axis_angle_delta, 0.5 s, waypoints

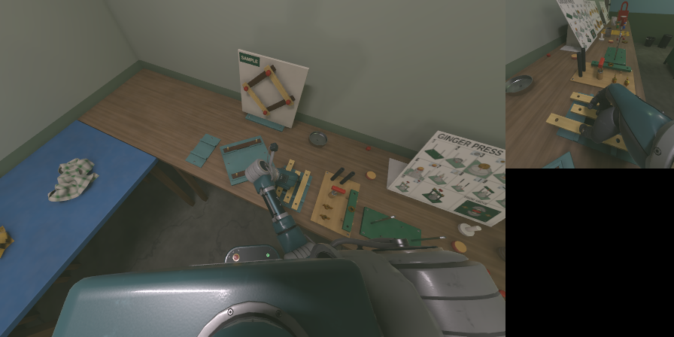R 442 -193 77, 49 -29 -82, -50 -87 1, 21, tips 15 22 124, 15 72 126, 6 44 74, -10 40 66, -22 39 60. Base. Head -4 62. Camera 116 -6 766, 47 -3 -88, -6 -100 0

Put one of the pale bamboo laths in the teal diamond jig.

position: 0.6 1.1 -4.7; rotation: 0.97 -0.07 0.23 0.1; gripper: 2.2; thumb: 0.0 0.0 0.0; index: 0.0 0.0 0.0; middle: 0.0 0.0 0.0; ring: 0.0 0.0 0.0; little: 0.0 -0.1 -0.1
base: 0.0 0.0 0.0
